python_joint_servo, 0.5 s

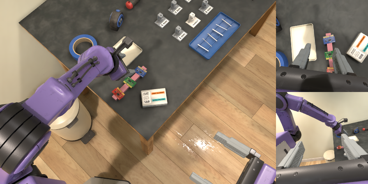R joints 143 39 38 98 62 -84 107, 453 -45 341, -29 95 -7, 95 28 -10, 94. L joints 160 -17 -22 125 74 -25 106, 503 350 107, 49 13 -86, -11 -97 -21, 56. Torso joints 632. Camera 314 -30 910, 18 32 -93, 79 -61 -5
right.servo_j([2.490, 0.682, 0.668, 1.705, 1.091, -1.473, 1.860])
right.gripper.move(0.094)
left.servo_j([2.794, -0.295, -0.379, 2.188, 1.296, -0.436, 1.854])
left.gripper.move(0.056)
torso.move(0.632)

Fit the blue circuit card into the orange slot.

right.servo_j([2.490, 0.683, 0.668, 1.704, 1.091, -1.475, 1.861])
left.servo_j([2.756, -0.159, -0.258, 2.200, 1.772, -0.185, 1.651])
